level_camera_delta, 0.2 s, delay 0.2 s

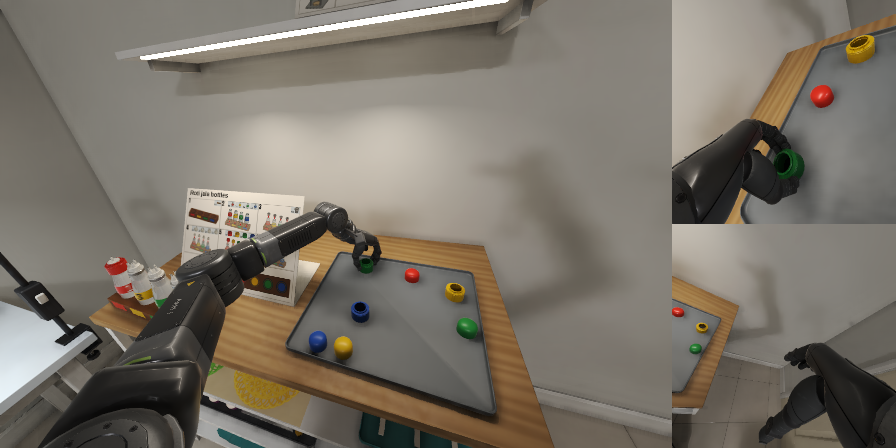R 374 104 113, 0 100 0, 64 0 77, 96, tips 15 -12 123, 21 106 124, 4 106 125, -13 107 122, -28 104 102. L 59 483 601, 0 100 0, -84 0 -54, 38, tips 15 -20 124, 24 -73 125, 6 -74 125, -10 -40 60, -21 -40 54. Base. Camera 511, -4 49 87, 100 7 0

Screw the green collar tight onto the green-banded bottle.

R500500500500500500500t500500500 L499475498500500500485t501481495i499509498m500509497r500499497l500500498 B500500500
